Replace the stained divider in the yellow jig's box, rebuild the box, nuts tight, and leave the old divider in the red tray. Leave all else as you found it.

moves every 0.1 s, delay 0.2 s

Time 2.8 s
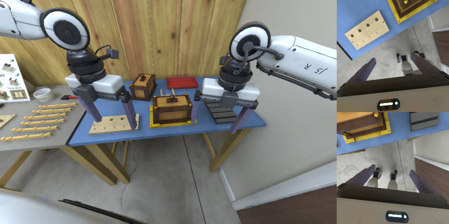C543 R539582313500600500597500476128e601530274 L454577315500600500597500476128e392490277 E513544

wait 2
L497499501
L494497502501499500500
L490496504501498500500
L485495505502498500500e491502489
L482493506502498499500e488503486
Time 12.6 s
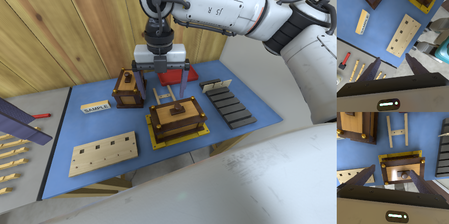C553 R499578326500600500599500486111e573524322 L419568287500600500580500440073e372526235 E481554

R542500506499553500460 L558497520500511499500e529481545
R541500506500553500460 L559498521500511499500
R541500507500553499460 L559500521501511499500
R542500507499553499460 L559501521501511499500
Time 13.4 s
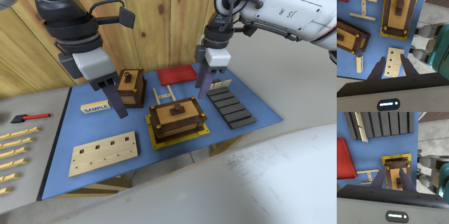C553 R536579331500600500484500401048e606526307 L470568304499600499556499417056e404514272 E481554

R542500507500553499500e526504476 L557508521501511499500
R541500506499552499500 L556512521501511499500
R540501506500550500500 L554518520501511499500
R537501506500547500500 L548524518501510499500
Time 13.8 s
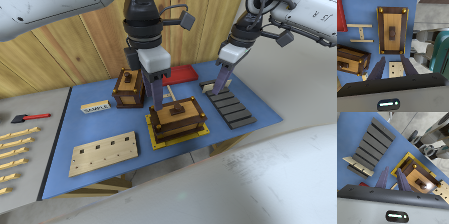C553 R554579334500600500418500442030e617527297 L495571313499600499541499409056e428515281 E481554

R528500505500536499500 L531529512501508499500
R518500503500524499500 L514532506501505499500
R508500501500512499500 L503529503
L500523501501501500460e498508501
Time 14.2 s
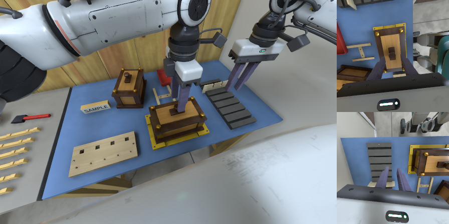C553 R567579336500600500400500496030e623530289 L510585318500600499530499404056e443522285 E481554

L499513501501500500460
L499504500500500500460
L500500500500500500460
L500499500500500500472
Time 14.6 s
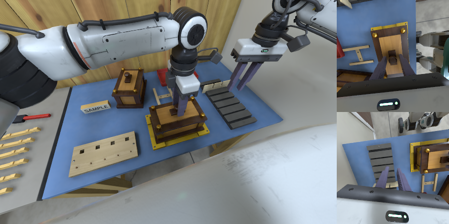C553 R567579336500600500400500497030e623530289 L510590318500600500529500404028e442524285 E481554

hold
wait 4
L500489500
L500478500
L497470500
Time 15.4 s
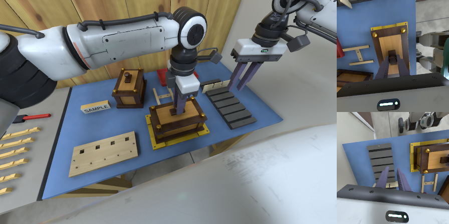C553 R567579336500600500400500497030e623530289 L510589318500600500529500404027e442524285 E481554

L491467500
L472471499
L454480498e458490493
L442491497e448496490
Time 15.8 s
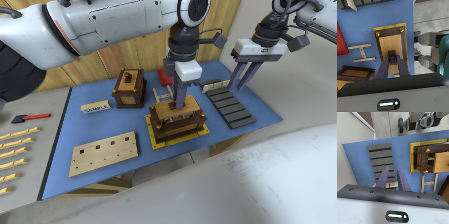C553 R567579336500600500400500497030e623530289 L507576318500600500529500404027e438518284 E481554

L438500496e445503486
L438508496e446509483
L438513497e450509480
L439518497
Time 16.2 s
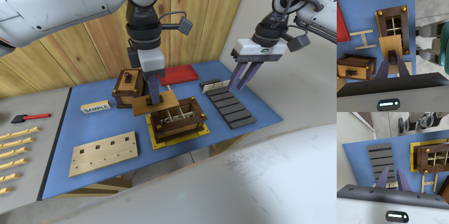C553 R567579336500600500400500497030e623530289 L481573317500600501529500404027e414518278 E481554

L442523497
L445529497
L448535497
L455542498
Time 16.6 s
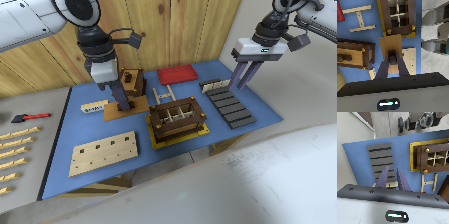C553 R567579336500600500400500497030e623530289 L456582316500600500529500404027e395525268 E481554

L463547498e479521480
Re500497499 L477547499e489519486
L489542500e494518493
L496530500e498513497
